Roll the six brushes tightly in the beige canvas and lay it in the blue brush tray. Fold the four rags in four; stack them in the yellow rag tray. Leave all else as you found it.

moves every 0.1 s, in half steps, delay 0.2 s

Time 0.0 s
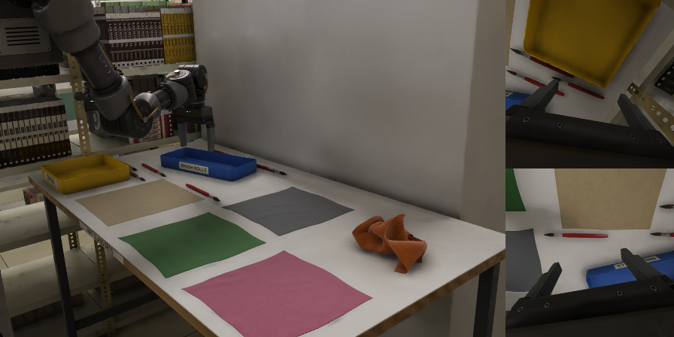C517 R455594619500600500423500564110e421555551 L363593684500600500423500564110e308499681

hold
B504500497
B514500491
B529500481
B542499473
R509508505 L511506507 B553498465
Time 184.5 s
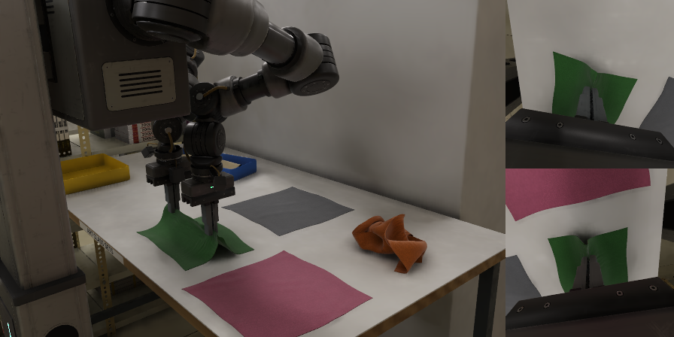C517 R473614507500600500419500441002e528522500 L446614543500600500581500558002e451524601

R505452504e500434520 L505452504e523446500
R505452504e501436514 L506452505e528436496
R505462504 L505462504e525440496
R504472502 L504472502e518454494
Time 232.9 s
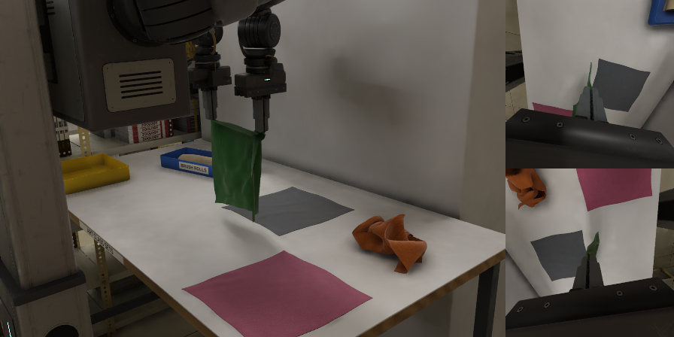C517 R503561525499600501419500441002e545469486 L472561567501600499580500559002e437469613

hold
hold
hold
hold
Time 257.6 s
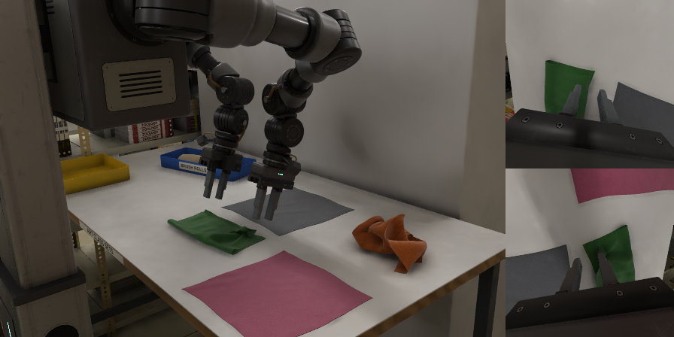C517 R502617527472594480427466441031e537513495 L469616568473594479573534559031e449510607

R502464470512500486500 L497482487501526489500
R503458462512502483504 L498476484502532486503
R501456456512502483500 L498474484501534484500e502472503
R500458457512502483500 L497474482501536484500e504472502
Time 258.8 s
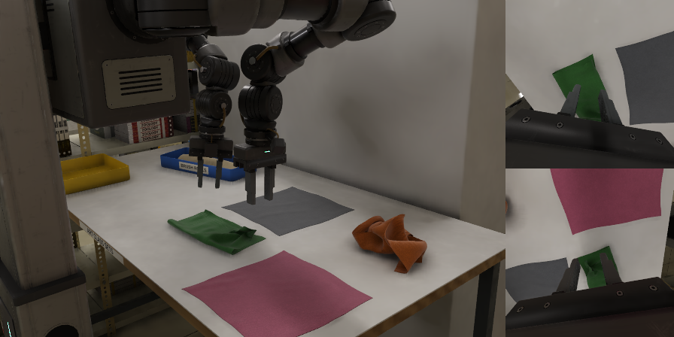C517 R500596505497600498420496440038e550496485 L468605559489599492599511505034e451499607

R498490484 L500488480501538494500
L498490478501538494500
L500488480501536494500
L500490480501538494500
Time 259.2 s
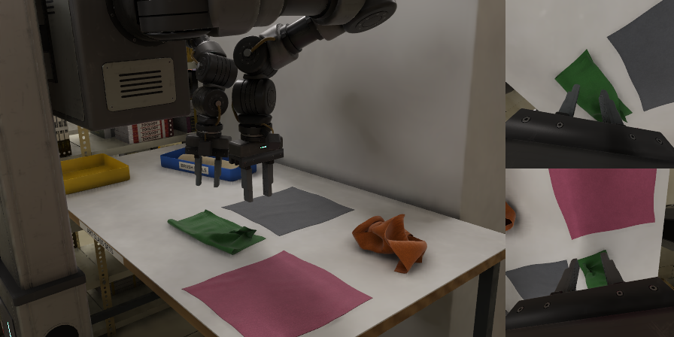C517 R500593500500600500420500441041e550493485 L467603555492600495598507480037e455498605

L498490478501538494500
L500490477501538494503
L500488477501538494500
L498490478501538494500e523486477
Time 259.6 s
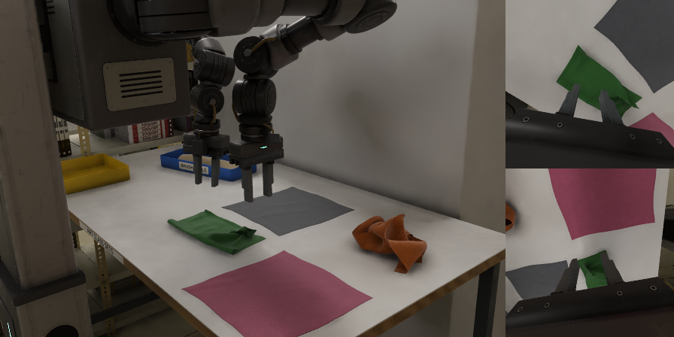C517 R500593500500600500420500441041e550493485 L467601551495600498589504455037e458496602

L497490477501538494500e522488480
L498490478501536494500
L499490483502528496500
L500494487500520497500
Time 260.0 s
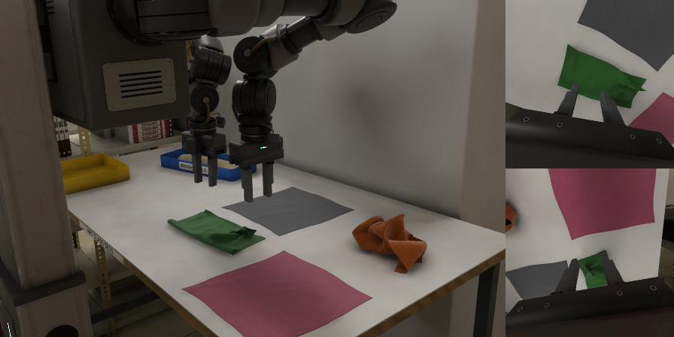C517 R500593500500600500420500441041e550493485 L467599547498600499575501434040e463494598

L499498493500512497500
hold
L500500500500500500500
hold
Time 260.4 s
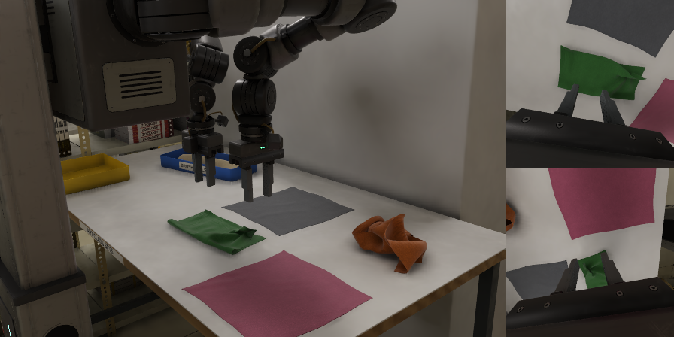C517 R500593500500600500420500441041e550493485 L467598544501600500566500425040e465494595

hold
hold
R496508511500498500496 L491500512500502500500
R490520523500494500492 L483500523
R483532536500492500500 L474500535500504500500
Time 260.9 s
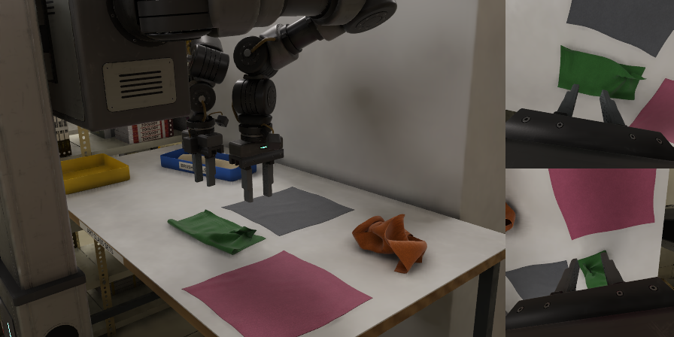C517 R500593500500600500420500441041e550493485 L467598544500600500566500425040e465494595

R479538544500490500495 L469500542500506500500e455506543
R477542546500488500500 L464500545500506500500e446508547
R477542546500488500496 L464500545500506500500e438514548
R477542546500488500500 L466500544500506500500e439508545
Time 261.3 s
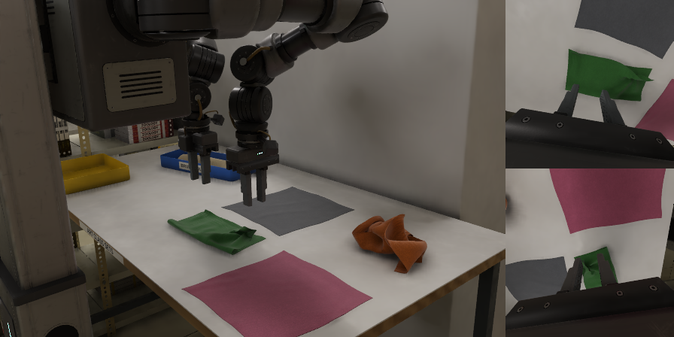C517 R497598506500600500423500437028e546498489 L463598550500600500564500423040e459494601

R477540546500490500497 L466500541500506500500e441504541
R478538547502490499500 L474498535500506500500e447504533
R477542546502492499500 L481502525e457514526
R478540547503492500500 L490500513
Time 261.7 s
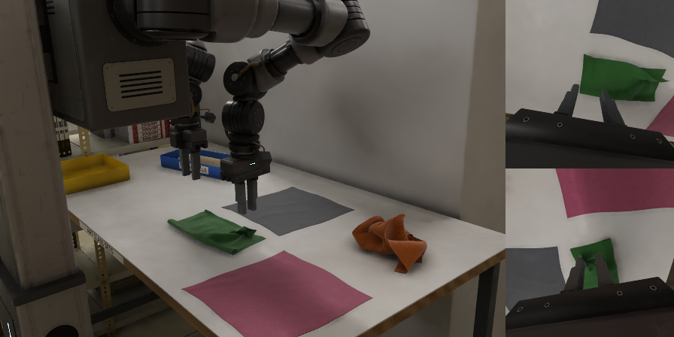C517 R493607515500600499428499431021e540504495 L456598559500600500561500421040e447496611

R479538544501492502496e466538519
R483532536500494500500e473534514
R487526525500496500500e477528510
R494524515e489532499
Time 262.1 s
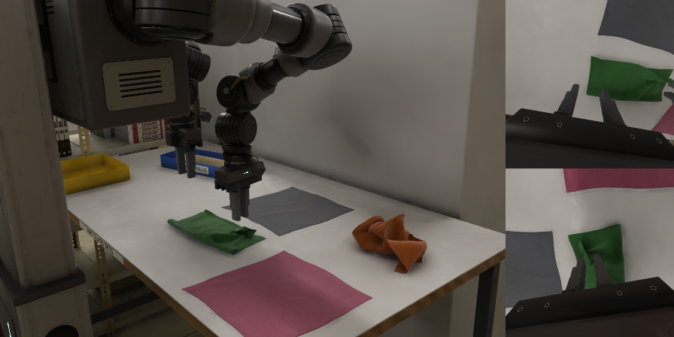C517 R489615525500600500432500427017e533511500 L453598563500600500560500420040e441497614

R498530507e496542488
R500534500e497542487
R502534499
R502528499
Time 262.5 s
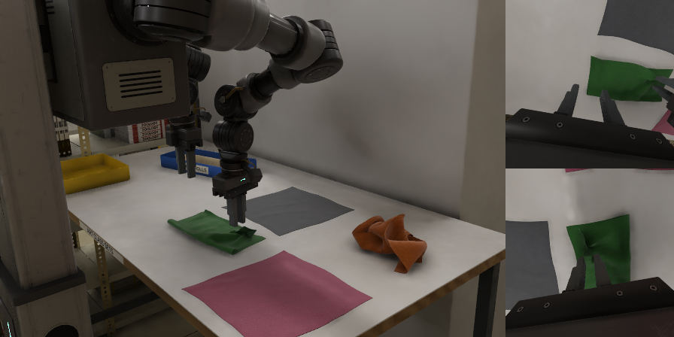C517 R487620528500600500433500425017e530518500 L454598563500600500560500420040e441497614

R499520498
R497514500
R500514500
R500510500
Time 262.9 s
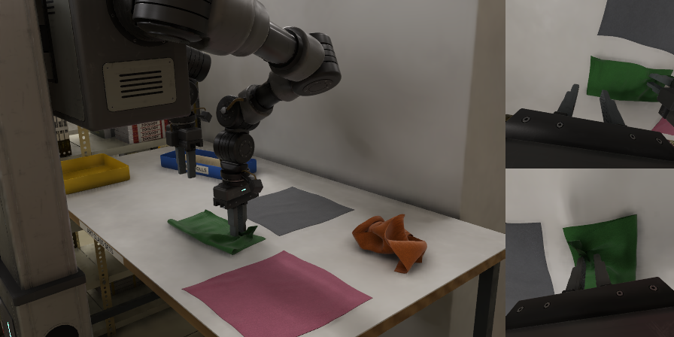C517 R487626528500600500433500425017e529523499 L454598563500600500560500420040e441497614

R502504499500500500504
R503506500
R504506502500500500509
hold
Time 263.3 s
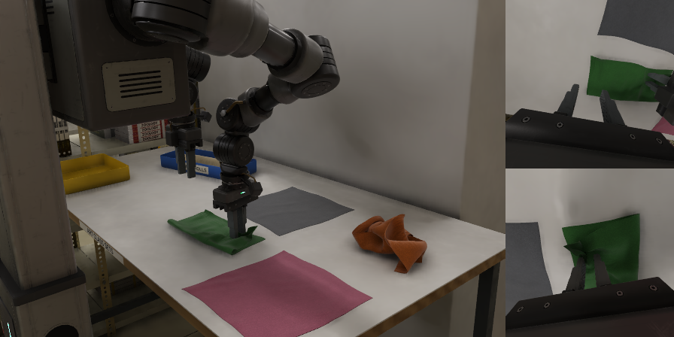C517 R487627528500600500433500425017e528524499 L454598562500600500560500420040e441497614

R504504502500500500505
R505504504
R505504504500500500505
R505504504
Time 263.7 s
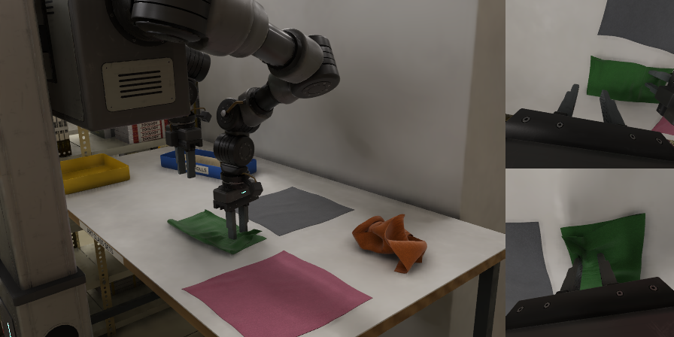C517 R487627529500600500433500425029e528524499 L453598562500600500560500420040e441497614

R504504502500500500505
R504504502
R504504502498500501504
R505504504
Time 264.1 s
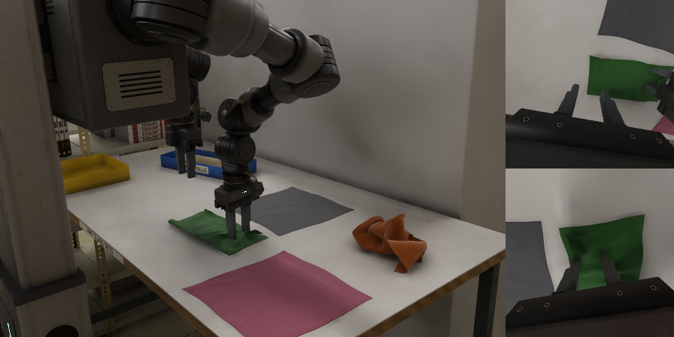C517 R488627529500600501434500425038e529524499 L454598563500600500560500420040e441497614

R505504504499500498505
R505504504
hold
hold
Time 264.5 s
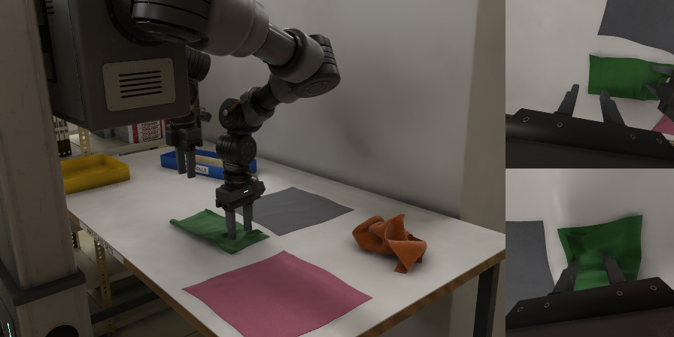C517 R488627530500600500434500425046e528524499 L454598563500600500560500420040e441497614

hold
R503494500
R503484500
R500478500
R500474497
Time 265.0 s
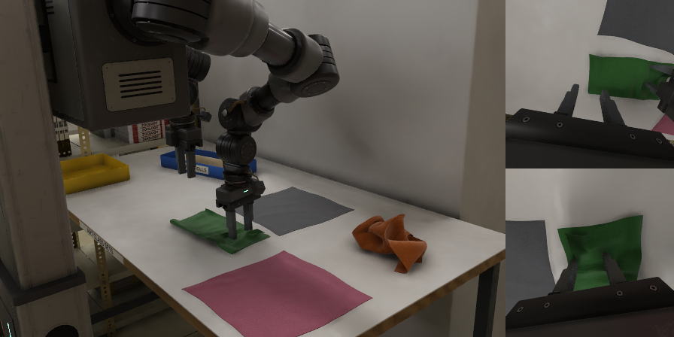C517 R488627530500600500434500425047e528524499 L454598563500600500560500420040e441497614

R506470488500502500500
R514464479500506500500
R521454466500510500500
R525446458500512500500 L503500498
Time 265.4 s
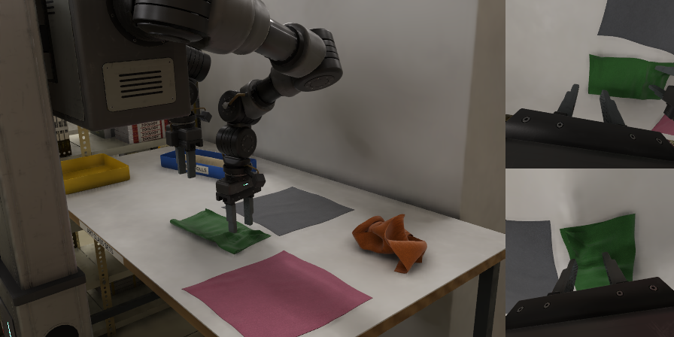C517 R489622530500600500433500425047e530520499 L454598563500600500560500420040e441497614

R529444450498512501500e550456469 L509504488
R528446448498510501500e548454468 L516510478
R531450443500510500500 L526516465
R531456438500510500500 L533518457500498500500
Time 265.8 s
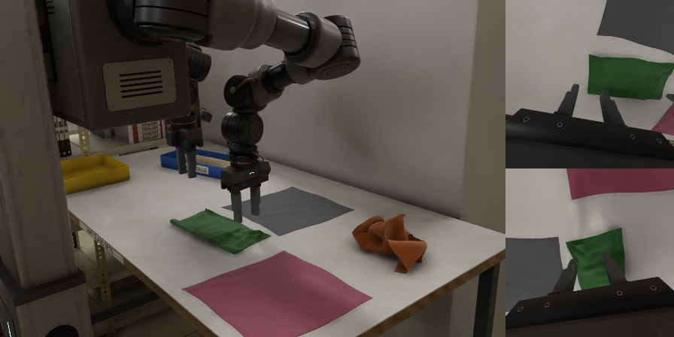C517 R493612522500600500428500431047e538514494 L454598562500600500560500420040e442498613

R531462435500510500500 L534518453
R533462434498508501500 L536518452500498500500
R530464434498508501500 L534520453500498500500
R529466437498508501500 L534520453
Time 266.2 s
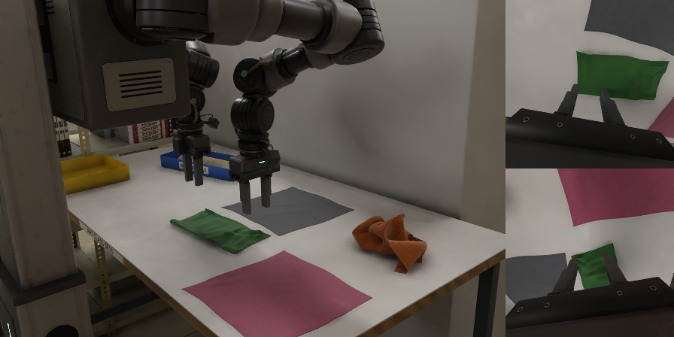C517 R500603510500600501423501436047e548507486 L460601554500600500560500420040e451501607

R524474449500506500500 L533520454500498500500
R517480464499504498500 L533518454500498500500
R510488480e509484488 L527516464e535512460
Re502492499 L518512474
